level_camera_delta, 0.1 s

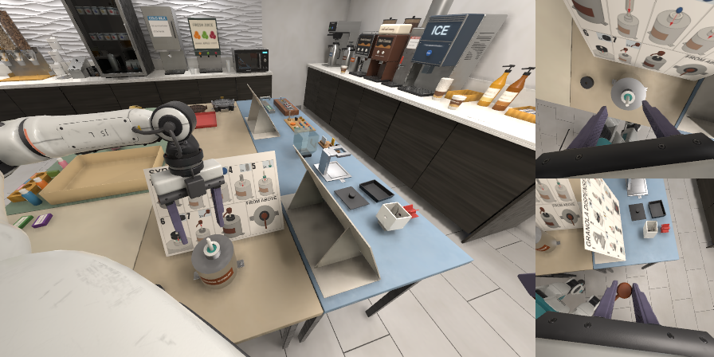R 346 234 81, 0 95 30, 100 0 0, 32. L -161 379 258, 0 98 -18, 80 10 59, 80. Base. Head 30 40. Camera 594, 0 64 77, 100 0 0

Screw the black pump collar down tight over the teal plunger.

R500500500500500500490 L498495503505467504500 B500500500 E500500
